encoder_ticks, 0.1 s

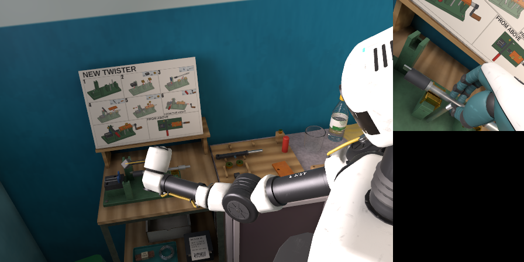R joints 46 -3 39 -46 -58 68, 677 -299 93, 13 -15 -98, 62 -76 20, 6, tips 15 35 124, 24 56 125, 5 56 125, -10 43 56, -22 42 51. Torso joints 461. Base. Camera 39 358 911, 46 -66 -59, -85 -53 -7
2568,2017,2486,1523,1383,2820,6,15,35,124,24,56,125,5,56,125,-10,43,56,-22,42,51,461,0,0,2048

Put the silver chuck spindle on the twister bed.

2571,2018,2469,1517,1393,2833,0,17,63,111,21,43,119,5,41,117,-10,43,56,-21,41,51,462,0,0,2048
